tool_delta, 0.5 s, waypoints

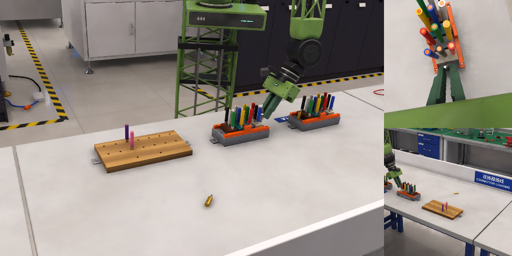R 259 529 1114, -45 86 -23, -46 0 89, 11. Base. Camera 583, 3 46 89, 100 -6 0

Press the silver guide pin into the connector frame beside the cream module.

R497500505500500500489 B500500500
